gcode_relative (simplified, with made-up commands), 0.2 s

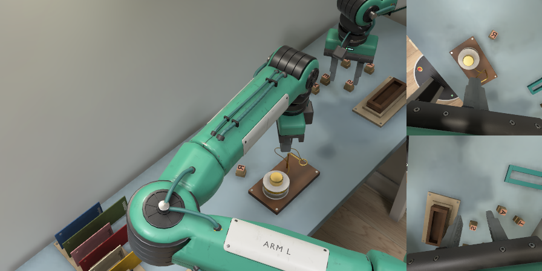R 451 -282 897, 1 1 -100, 96 29 1, 44. L 446 13 942, 1 1 -100, 60 -80 0, 0. Camera 131 640 1785, 42 -50 -76, -81 -58 -7

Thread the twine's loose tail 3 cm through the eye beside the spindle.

T2 G91 G1 X-2.3 Y-3.1 Z-13.7
